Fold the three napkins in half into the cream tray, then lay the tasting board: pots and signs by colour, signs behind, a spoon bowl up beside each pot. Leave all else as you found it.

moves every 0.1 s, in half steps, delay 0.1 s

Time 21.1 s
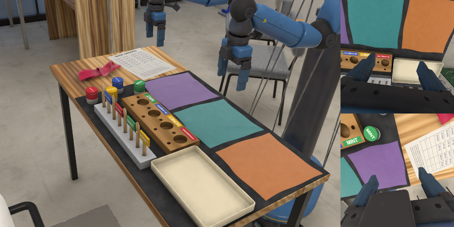C534 R491650608500600500454500589094e569599625 L556637502500600500546500411094e627603527

hold
B502500501
B507500503
B513500505
B519500507
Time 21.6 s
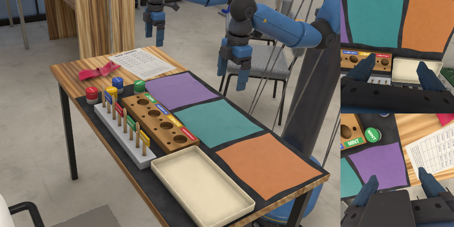C534 R490649606500600500454500589094e568599624 L555636501500600500546500411094e626603526

B524500509
B528500511
B531501512
B531501513
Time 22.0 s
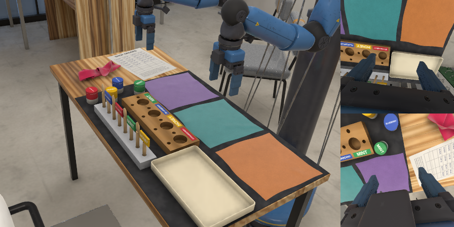C534 R479650596500600500451500587094e558599617 L547637492500600500549500413094e619603521

B530500512
B528500511
B524500510
B519500508
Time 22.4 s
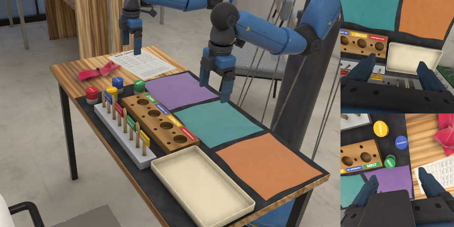C534 R468650583500600500448500585094e546599607 L540637482500600500552500415094e610603513

B514500505
B508500503
hold
hold
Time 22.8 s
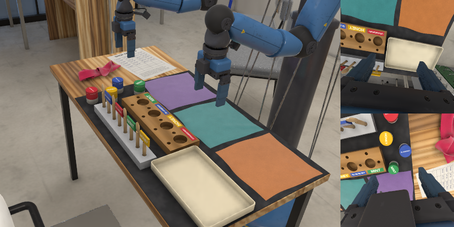C534 R463650578500600500447500585094e540599602 L536637478501600500553500416094e606603509

hold
hold
hold
hold
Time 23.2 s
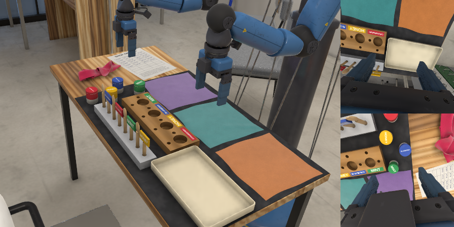C534 R464650579500600500447500585094e540599602 L537637479500600500553500415094e606603509

R504500499500498500500 L501502502500502500500
R513500497500494500497 L505502506500506500497
R523500494500488500500 L512504511500512500500
R532502492500482500500 L515506516500518500493
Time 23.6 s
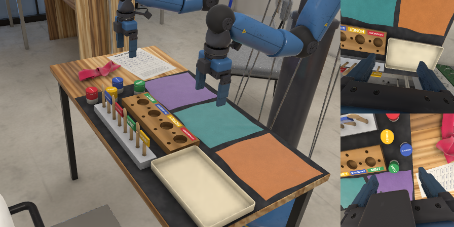C534 R465650578500600500444500583094e541600602 L537637479500600500551500414094e606603510

R541504488500476500500 L516508520500524500500
R550504486500472500492 L519512523500528500489
R556504484500468500500 L523514525500532500500
R559506484500468500496 L524514527500532500496
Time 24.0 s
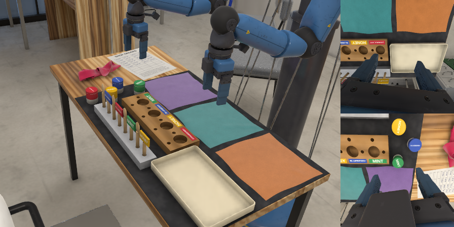C534 R475651575500600500429500570083e548603603 L541640484500600500533500406083e611605512

R557506485500468500500 L524514527500532500500
R557504485499468498497 L524514527500532500496
R558504482499468498500 L522514528500532500500
R556506484500468500496 L521514527500532500497
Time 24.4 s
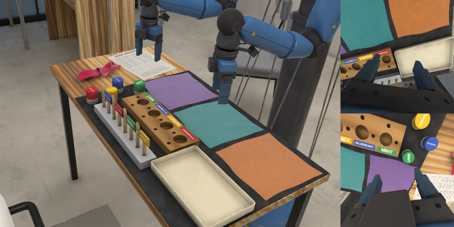C534 R488652572500600500414500550076e558606605 L547643490500600500508500400075e618606516

R556506484502468499500 L523516525500532500500
R557504485502468499496 L524514527500532500496
R557504485500468500500 L522514528500532500500
R559506484499468498496 L522514528500532500496
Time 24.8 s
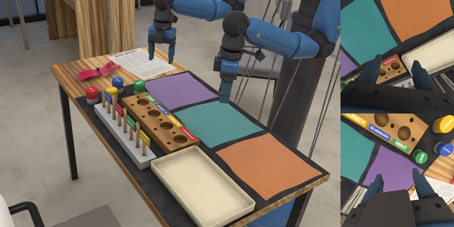C534 R501653568500600501404500527068e567608608 L552646496500600499483500401068e624608519

R556506484499468498500 L524514527500532500500
R556506484500468500496 L523514525500532500496
R556506484500468500500 L523516525502532499500
R559504484499468498496 L522516528502532499496
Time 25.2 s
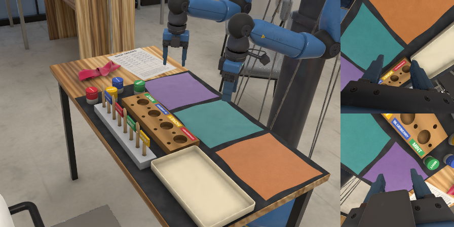C534 R514655564500600501400500502060e575608612 L557650502500600499459499409060e631608521

R557504485499468498500 L522514528500532500500
R556506484500468500496 L524514527500532500496
R556506484500468500500 L521514527501532502500
R556504484500468500496 L521514527501532502496
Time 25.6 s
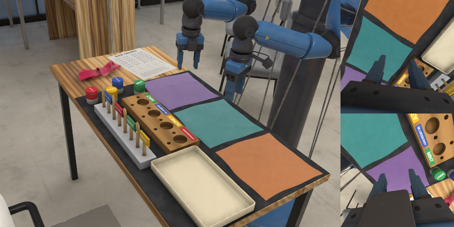C534 R526656561499600501403500477052e581608617 L562653508500600500438500422052e638608523

R556504484499468498500 L523514525500532500500
R554506485499470498500 L523512525500530500500
R544504488500474500500 L517510522500526500500
R535502490500480500497 L514508517500520500497
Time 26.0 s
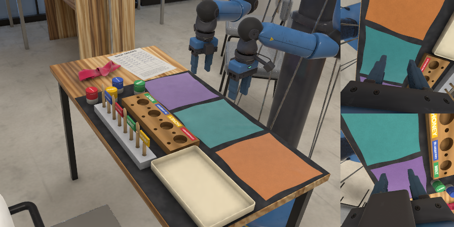C534 R538657557499600500411500455048e583608622 L566656514500600500421500439048e644608524

R523502494499488498500 L509506511502514499500
R513502497499492498500 L505504506500508500500
R506500498 L502502503
hold
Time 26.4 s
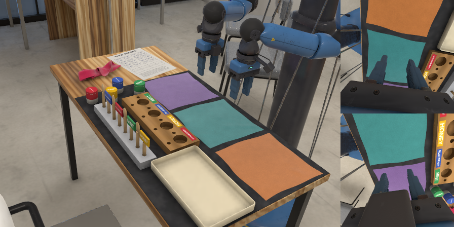C534 R543657556500600500415500447045e584608624 L568657516500600499415500447045e647608524

hold
R500500500 L500500500
R500508500e499508498 L500508500e498508501
R500522500e499522498 L500520500e498522501
R500534500e499536498 L500534500e498536501
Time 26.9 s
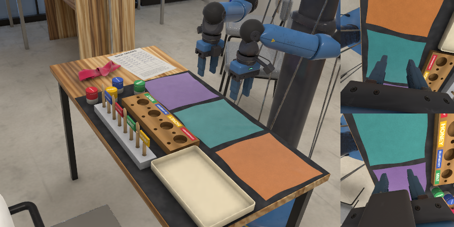C534 R543659556500600500415500447045e584608624 L568659516500600499415500447045e647608524

R500544500e499542498 L500544500e500542500
R500554500e500542500 L500554500e500542500
R500548500e500540500 L500548500e500540500
R500538500e499540498 L500540500e500540500
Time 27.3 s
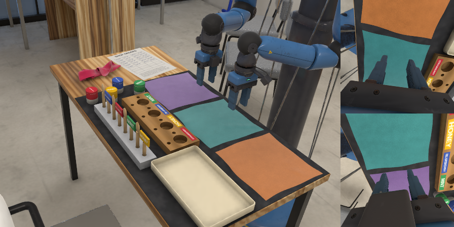C534 R543670556500600500415500447045e584617625 L568670516500600500415500447045e647617524

R500538500e499540498 L500538500e500540500
R500540500e499540498 L500538500e500540500
R500540500e499540498 L500538500e500540500
R500540500e499540498 L500540500e500540500
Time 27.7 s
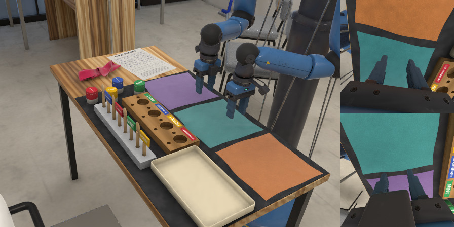C534 R543678556500600500415500447045e584626625 L568678516500600499415500447045e647626524

R500538500e500540500 L500540500e500540500
R500534500e499540498 L500536500e498540501
R501524502e499540498 L500524500e497540500
R500512500 L500510500
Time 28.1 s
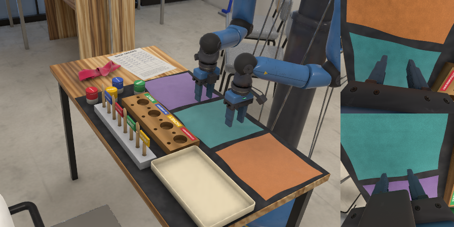C534 R543687556500600500415500447045e584635624 L568687516500600500415500447045e647635524

R500502500
hold
hold
hold
R500504500 L500504500
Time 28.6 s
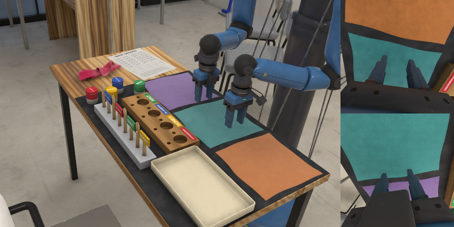C534 R543687556500600500415500447045e584637624 L568687516500600499415500447045e647637524

R500508500 L501508502
R501514502 L503514500
R503520500 L503520500
R503526500 L503524500502500499500
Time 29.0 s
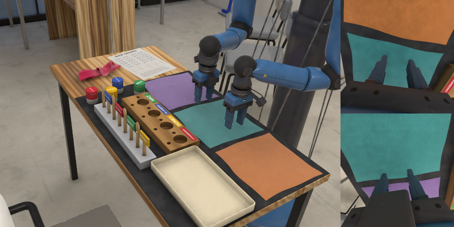C534 R543689556500600500415500447045e584637625 L568689516500600499415500447045e648637524

R503528500 L501528502
R501526502502500499500 L501528502
R501522502 L501522502
R501516502 L503514500
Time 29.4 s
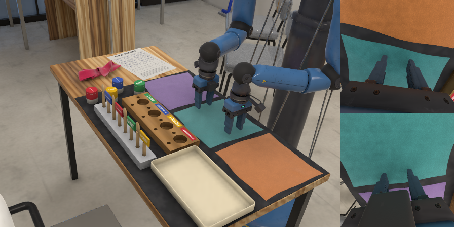C534 R544695556500600501415500447045e584637625 L569695516501600500415501447045e648637524

R501510502 L503510500
hold
hold
hold
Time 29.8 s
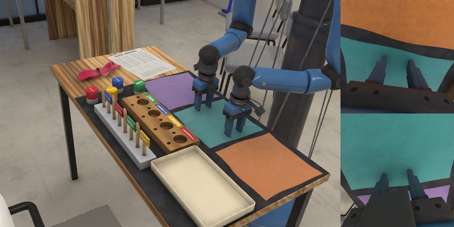C534 R544697556500600501415501447045e584637625 L569697516500600500415500447045e648637524

hold
R500502500 L500502500
R502506499 L500506500
R502506499 L500506500
R500504500 L498504501
R498504501 L500506500
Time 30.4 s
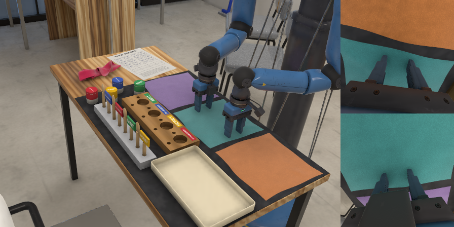C534 R544698556500600501415501447045e584637625 L569698516500600500415500447045e648637524

R500506500 L500506500
R500506500 L500506500
L500508500
hold
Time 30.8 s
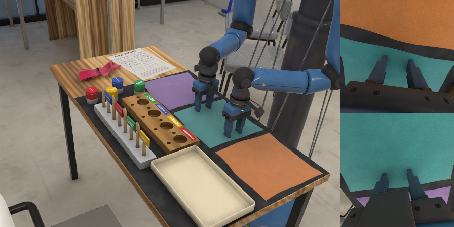C534 R544699556500600500415500447045e584637625 L569699516500600500415500447045e648637524

hold
L502506499
hold
R500504500
R500504500500500500495 L500506500500500500495
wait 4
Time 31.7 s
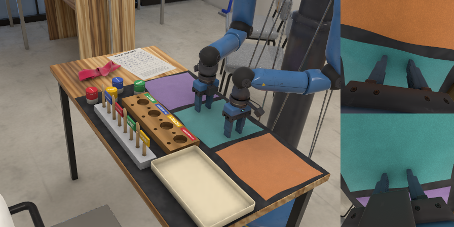C534 R544699556500600500415500447041e584637625 L569699516500600500415500447044e648637524

hold
R500504500500500500495 L502506499500500500495
hold
R500506500
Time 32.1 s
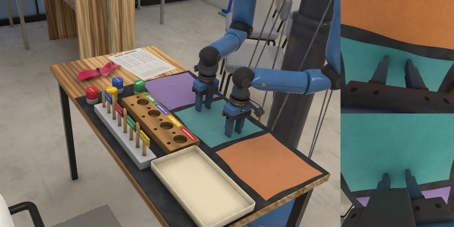C534 R544699556500600500415500447037e584637625 L569699516500600500415500447037e648637524

hold
R498504501500500500496 L500508500503500500495
hold
L502506499500502500500
R500506500
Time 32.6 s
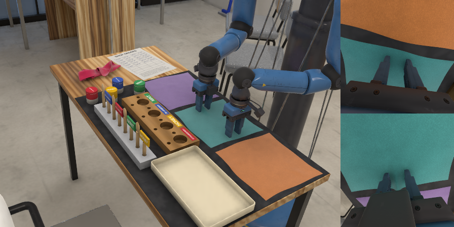C534 R544699556500600500415500447033e584637625 L569699516500600500415500447033e648637524

R500506500502500499495 L502506499500500500495
hold
R500504500500500500500
hold
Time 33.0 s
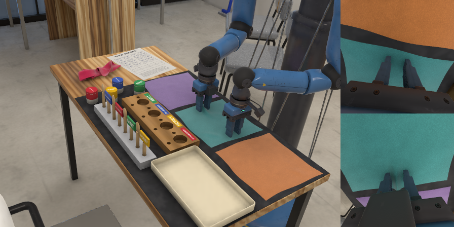C534 R544699556500600500415500447029e584637625 L569699516500600500415500447030e648637524

R501504502500500500496 L500506500500500500495
hold
R498506501
hold
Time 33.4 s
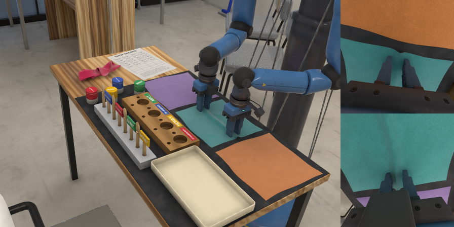C534 R544699556500600500415500447026e584637625 L569699516500600500415500447026e648637524

R500506500500500500495 L500506500500500500496
hold
hold
hold
R498504501502500499495 L499506498502500499494
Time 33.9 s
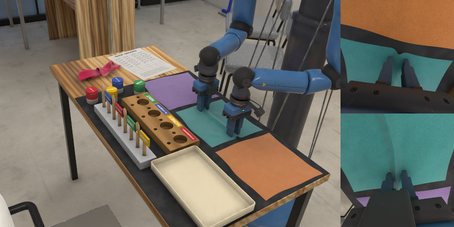C534 R544699556500600500415500447022e584637625 L569699516500600500415500447023e648637524

hold
R500506500 L502506499500500500500
R500500500 L500500500
hold
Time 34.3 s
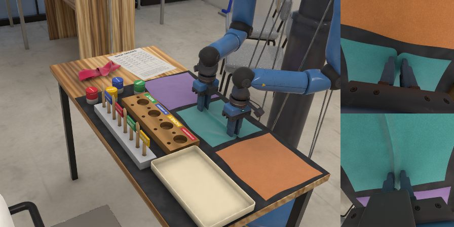C534 R544699556500600501415500447017e584637625 L569699516500600500415500447017e648637524

hold
R499500498500500500503 L500500500500500500503
R499500498500500500503
R500500500500500500503
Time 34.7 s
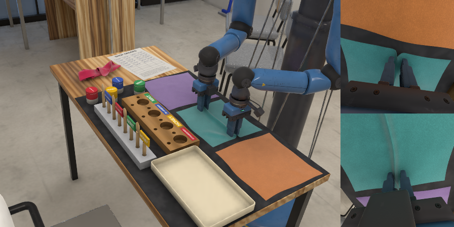C534 R544699556500600501415501447017e584637625 L569699516500600500415500447017e648637524

hold
R500502500500500500496 L500502500500500500496
R500504500 L500504500
R500506500 L500506500
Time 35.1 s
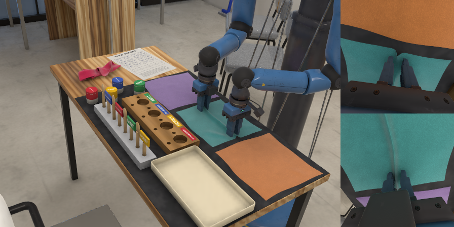C534 R544699556500600501415500447016e584637625 L569699516500600500415500447020e648637524

L500508500
L500506500
L500506500502500499500
R500504500
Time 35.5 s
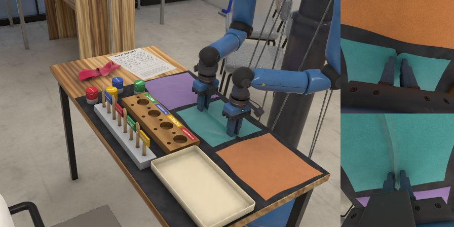C534 R544699556500600501415500447016e584637625 L569699516500600500415500447017e648637524

R500504500500500500494 L500506500500500500493
L500504500
hold
hold
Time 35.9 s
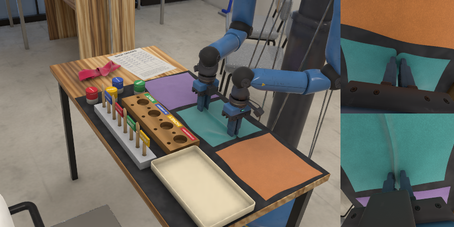C534 R544699556500600500415500447016e584637625 L569699516500600500415500447011e648637524

hold
hold
R501504502500500500497 L502506499502500499497
hold
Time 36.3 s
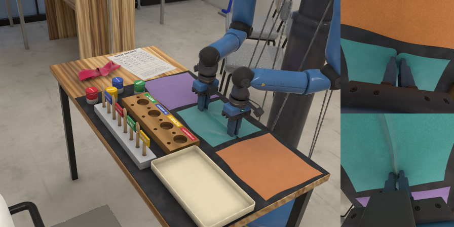C534 R544699556500600500415500447007e584637625 L569699516500600500415500447008e648637524

R500504500502500499497 L501504502500500500497
hold
hold
hold
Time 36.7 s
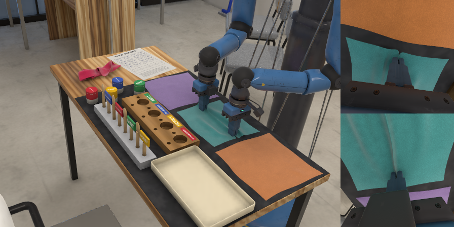C534 R544699556500600501415501447002e584637625 L569699516500600500415500447002e648637524

hold
L502506499
hold
hold
L502504499502500499500
hold
hold
L500506500
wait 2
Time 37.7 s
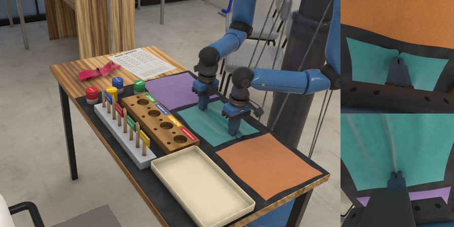C534 R544699556500600501415501447002e584637625 L569699516501600500415501447002e648637524

L502504499
hold
hold
hold
L502506499
hold
hold
hold
hold
L502504499
hold
hold
L502506499
hold
hold
hold
hold
L502504499
hold
hold
L502506499
hold
hold
hold
hold
L502504499
hold
hold
L502506499
hold
hold
hold
hold
L502504499
hold
hold
L502506499
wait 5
R498500501 L502502499
R498496501 L503498500
R500490500 L503490500
R501482502498500501500 L503480500
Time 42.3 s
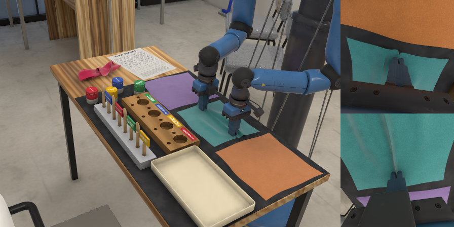C534 R544698556500600501415501447002e584637625 L569699516501600500415501447002e648637524

R501472502 L503474500498500501500
R500468503498500501500 L501468502498500504500
R498466501497500502500 L500466500498500504500
R500468500498500504500 L500466497497500502500
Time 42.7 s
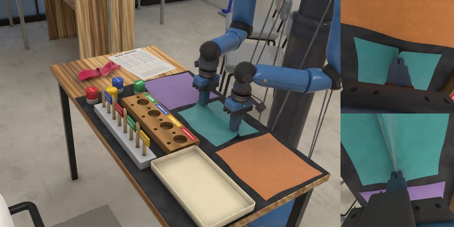C534 R544693556499600499415499447002e584637626 L569693516499600500415499447002e649637524

R499468498497500505500 L499466498497500505500
R497466500495500507500 L499468498495500507500
R497466500495500509500 L499468498493500508500
R499468498493500511500 L499466498493500511500
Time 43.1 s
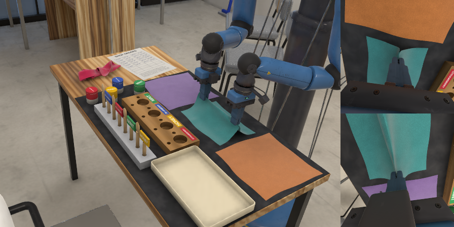C534 R543685556496600496415494447002e585637627 L569685516495600497415494447002e651637524

R499468498493500511500 L498466497493500513500
R496468498493500513500 L496468498493500513500
R496468498493500513500 L496470498492500512500
R497470500493500513500 L498470497492500512500
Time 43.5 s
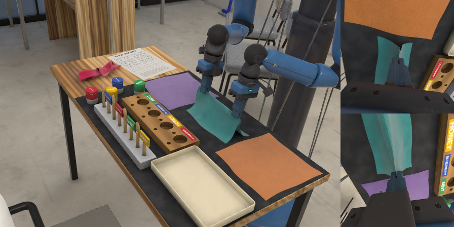C534 R543678556487599491416484448002e586636631 L568678516486599492416484448002e655636523

R496472498493500511500 L498470497493500511500
R495472497493500511500 L496472498493500511500
R493472498494500512500 L495474497493498511500
R492472496494500512500 L493472495493498511500
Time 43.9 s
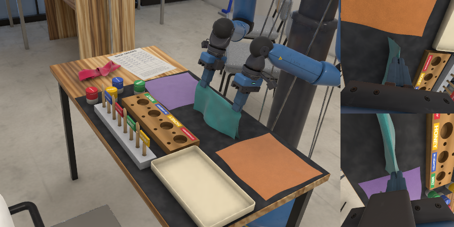C534 R542671555478596485418473449002e587635634 L567671515477596486418473449002e658635522

R493474495493500511500 L492472493493500511500
R493474495493500511500 L492474493493500511500
R492478496495500509500 L493480495495500509500
R493484498495500507500 L495486497495500507500
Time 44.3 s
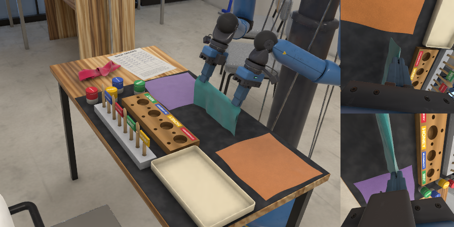C534 R540665554470593481421464450002e586635636 L566665514469593481421464450002e660635521

R496492498497500505500 L496490498495500504500
R499494498 L499494498497500502500
L499496498
hold
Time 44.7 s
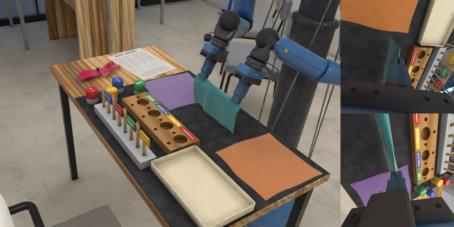C534 R540663554466592478423460451002e586635637 L565663514466592478423460451002e660635520

L500500500
hold
R498500501
hold
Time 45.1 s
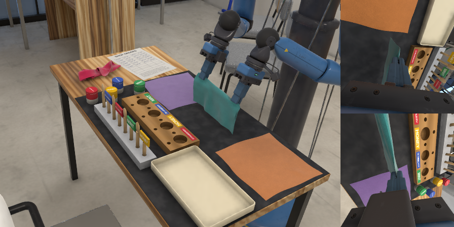C534 R539663554466592478423460451002e586635637 L565663514466591478423460451002e660635520

R500500500
hold
hold
hold
hold
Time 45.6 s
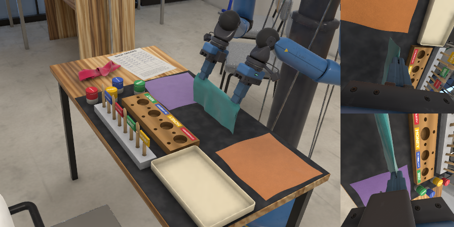C534 R539663554466592478423460451002e586635637 L565663514466592478423460451002e660635520

R499498498 L499498496
R498496494498500501500 L499496493498500501500
R497492487500500503500 L497492487
R495488481500500503500 L495488481498500504500
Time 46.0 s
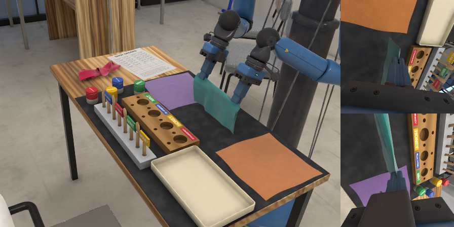C534 R539662553466591478423459451002e586635637 L565662512465591478423459451002e660635521

R493484472498500504500 L493484472
R491480466497500505500 L493480465498500504500
R490478459497500505500 L489478457497500505500
R490478452497500505500 L490478452495500507500
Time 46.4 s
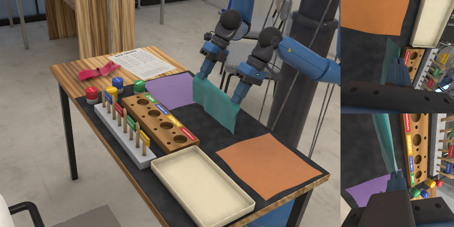C534 R537658546463590476424456452002e583636631 L563658506462590477424456452002e659635523

R489484448498500504500 L489482448495500504500
R488490446498500504500 L488490443497500502500
R487494442 L488496440
R487498439 L490498439498500501500
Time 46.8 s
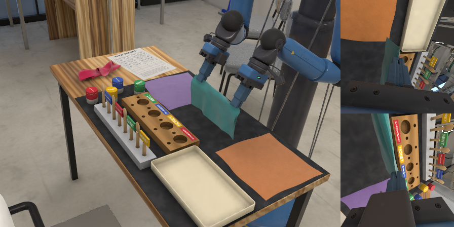C534 R535655534460588475426452453002e579638620 L560656494460588475425453453002e655636527

R489498438498500501500 L489498435497500502500
R490498433 L489498432
R489498432500500503500 L491498431
R489498432 L491498431498500501500
